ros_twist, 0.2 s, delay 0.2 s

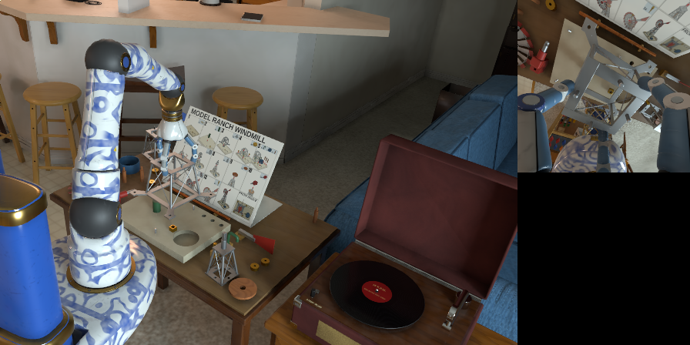R 498 69 238, 1 0 -100, -32 -95 0, 105, tips 0 -55 147, 55 30 147, -55 31 147. Base. Camera -656 -641 1009, 81 30 -51, 39 -92 8

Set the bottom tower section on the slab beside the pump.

twist: {linear: {x: -0.006, y: 0.077, z: -0.103}, angular: {x: -0.01, y: 0.01, z: 0.14}}
gripper: {position: 0.090}
thumb: {thumb_x: 0.000, thumb_y: 0.000, thumb_z: 0.000}
index: {index_x: 0.001, index_y: 0.007, index_z: 0.000}
middle: {middle_x: 0.000, middle_y: 0.000, middle_z: 0.000}
cmd_vel: {linear: {x: 0.000, y: 0.000}, angular: {z: 0.00}}
